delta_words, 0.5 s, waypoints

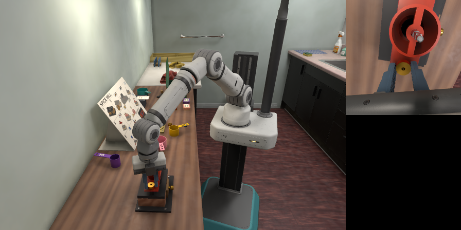R -92 591 619, 0 100 0, 98 0 21, 25. Base. Camera 704, -1 45 89, 100 2 0

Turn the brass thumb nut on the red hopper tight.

R up 1 away 1 cw 68 close 5 B500500500
